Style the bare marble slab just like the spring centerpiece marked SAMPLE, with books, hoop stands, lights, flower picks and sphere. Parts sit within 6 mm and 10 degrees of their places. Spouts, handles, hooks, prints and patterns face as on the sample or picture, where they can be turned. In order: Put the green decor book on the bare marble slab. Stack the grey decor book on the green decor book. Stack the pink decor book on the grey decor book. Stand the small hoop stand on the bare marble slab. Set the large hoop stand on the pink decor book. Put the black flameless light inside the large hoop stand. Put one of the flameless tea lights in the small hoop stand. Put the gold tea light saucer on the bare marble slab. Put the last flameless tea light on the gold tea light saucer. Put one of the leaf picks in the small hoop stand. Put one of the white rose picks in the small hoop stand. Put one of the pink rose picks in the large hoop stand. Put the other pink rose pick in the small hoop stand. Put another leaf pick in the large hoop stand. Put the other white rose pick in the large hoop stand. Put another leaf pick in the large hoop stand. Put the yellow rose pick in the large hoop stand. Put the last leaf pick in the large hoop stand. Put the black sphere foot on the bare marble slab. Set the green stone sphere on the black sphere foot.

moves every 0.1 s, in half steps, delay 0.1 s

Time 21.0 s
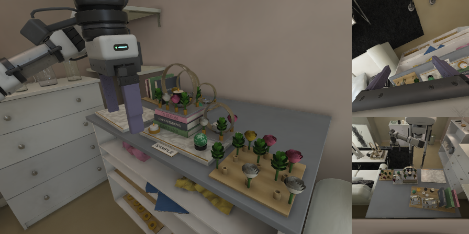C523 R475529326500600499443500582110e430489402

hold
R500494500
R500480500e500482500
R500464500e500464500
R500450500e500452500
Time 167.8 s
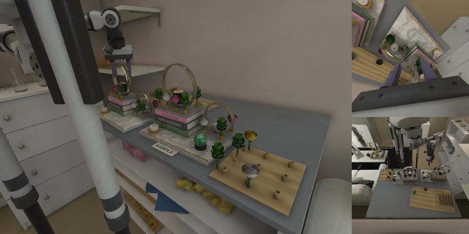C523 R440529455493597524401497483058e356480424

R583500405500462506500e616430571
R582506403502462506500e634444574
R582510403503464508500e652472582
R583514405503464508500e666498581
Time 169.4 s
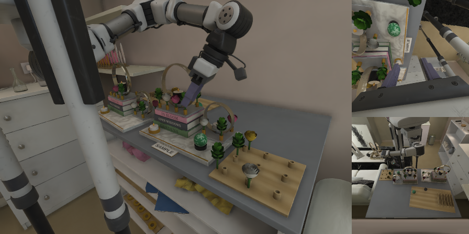C523 R508541376450586513465493407058e480471436

R579542411506484504500
R579546413506486504500e579536406
R578550415505488502500e571536401
R578552415504492501500
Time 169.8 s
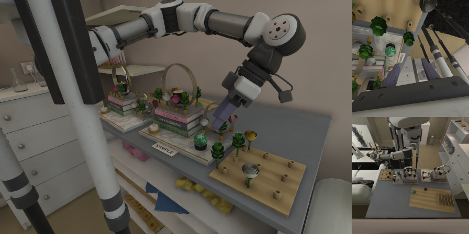C523 R524550357444582511477498403058e500479417

R573554423502494499500
R563550433
R549540451
R533528467
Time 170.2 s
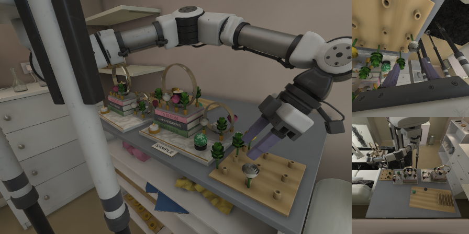C523 R539561340442581511482500402058e511489397

R518516485
hold
hold
hold
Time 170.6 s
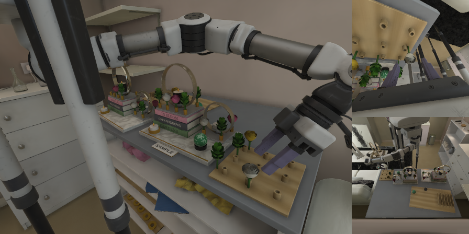C523 R543565336443581511482500402058e514493390

hold
R492510503
R485522505
R479532505
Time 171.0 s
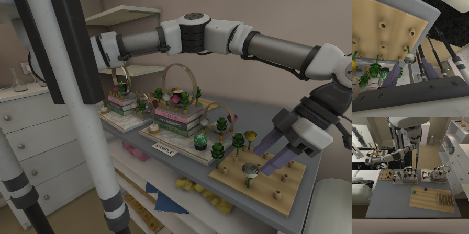C523 R542566336443582510482500402058e514493391

R478532504500500500475
R480530503
R484524503
R491514503
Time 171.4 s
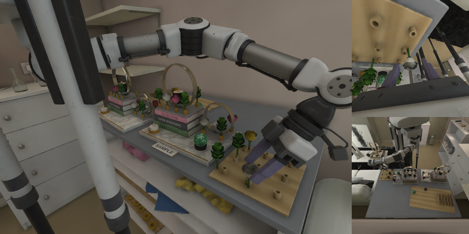C523 R538572337443582510482500402058e513495394

R496506501
hold
hold
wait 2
R500482500
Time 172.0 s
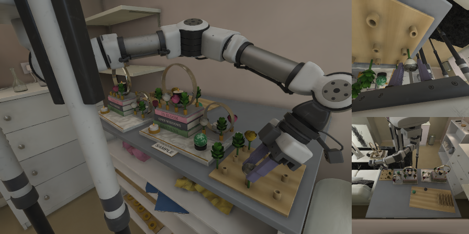C523 R537574337443582510482500402035e513496395

R497460503502498499500
R486438515506490494500
R471428531511480490500
R456420549517468483500
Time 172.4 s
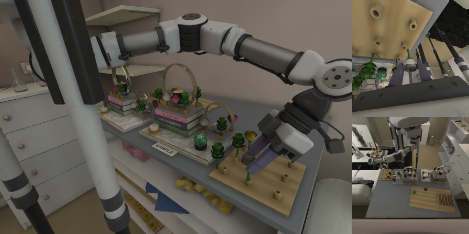C523 R536566338444582511485502401035e512491397

R445416560522460479500e438406581
R442412565524456477500e428432595
R440412566522454477500e423462601
R438418571519452476500e418486605
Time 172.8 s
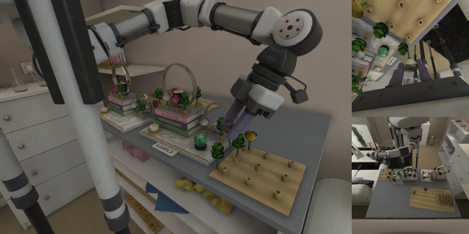C523 R526549350454589509512516402035e499474414

R435424574517452477500e407482598
R432432577515450478500e398484591
R429440580515450478500e390490585
R426450585514448478500e378496581
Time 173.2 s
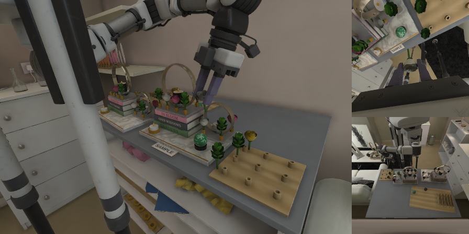C523 R512533365468594507548523415035e480469435

R423456589512448479500e360488571
R421462587509448478500e340482558
R419468588507448478500e325488545
R417474591505448479500e316506533
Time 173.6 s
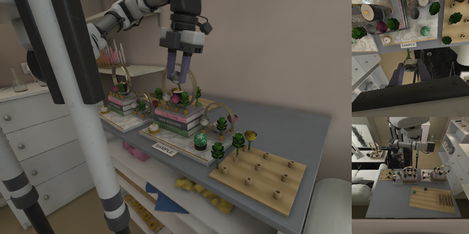C523 R497523383482598505579518441035e451467450

R418478592503450480500e312526520
R421480589502452482500e313530500
R426482584500454483500e319530479
R426480584498452482500e324546464
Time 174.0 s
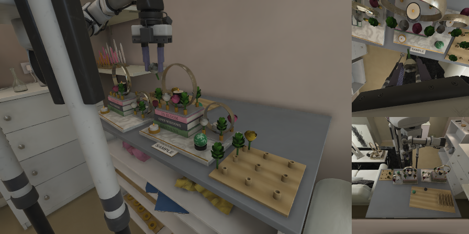C523 R480518401495600504596505474035e412470454

R421480589497450480500e332566451
R416480593495450480500e344576436
R416480593493450481500e344542400
R418480592493448481500e356512375
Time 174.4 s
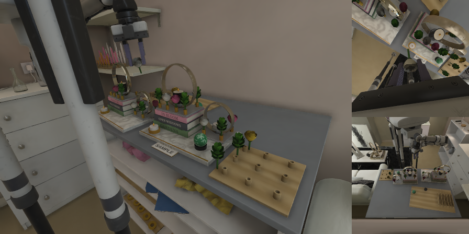C523 R463514420509600502599491509035e376483444

R418480592491448482500e385522386
R418486592489450481500e421548413
R418492592486450479500e439546422
R418500592484448480500e448524419
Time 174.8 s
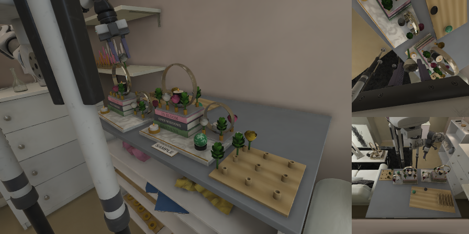C523 R446510439523597501587479545035e352489422

R417506591483448481500e461520431
R421518589481450481500
R423530589479452482500
R424542586479452482500
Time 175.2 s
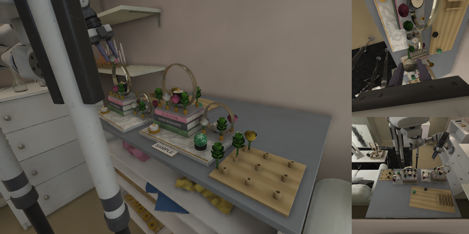C523 R429512458537593499561477576035e343496408

R427554583477452483500
R431564580475454483500
R434568578472456482500
R449570571475460483500
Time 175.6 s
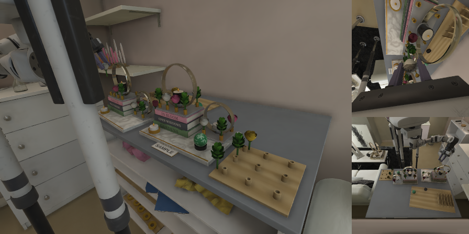C523 R413522475549587498529486595035e341504404

R468570564479468488500e512544521
R496564550487480494500e514536527
R525556534493492498500
R537546521
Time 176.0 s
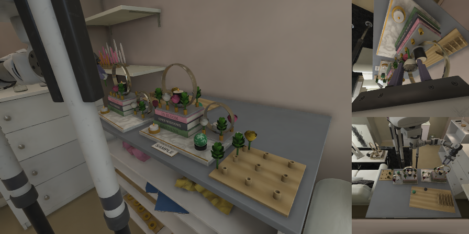C523 R406536488557582497505500600035e343512408

R535534515
R522522509
R510510505502498499500
hold
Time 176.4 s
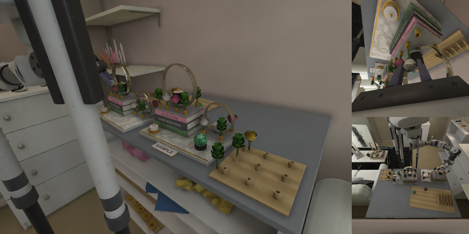C523 R412544491557582496505501600035e345516412

R499500498500500500500
hold
hold
R498502501
R498506501
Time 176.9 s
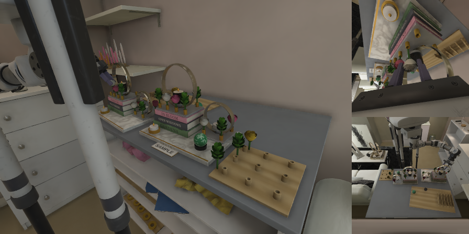C523 R412545491558582497504500600035e345516411

R498510501
R498510501
R500510500
R500510500
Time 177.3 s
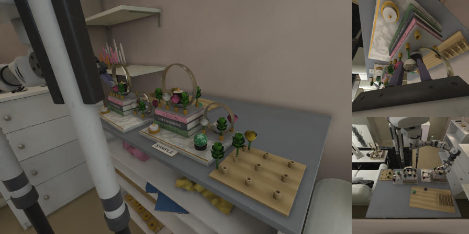C523 R412546492558582497504500600035e345517411

R500510500
R500510500
R500510500
R500510500
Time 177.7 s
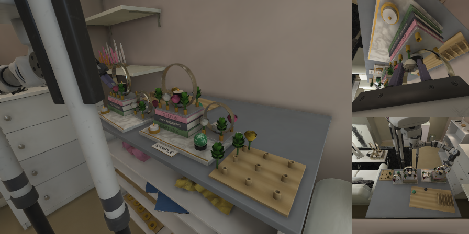C523 R412548492558582497504501600035e345518411

R500510500
R500510500500500500512
R500508500
hold
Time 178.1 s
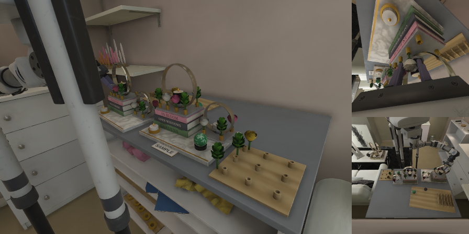C523 R412550492558582497505501600035e345519411

hold
hold
hold
hold
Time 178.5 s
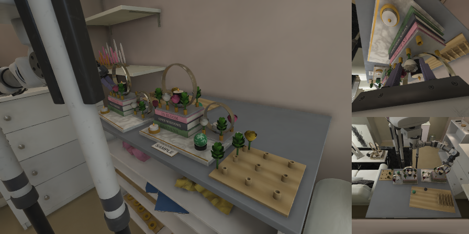C523 R412551492558582497504501600047e345519411

hold
hold
hold
hold
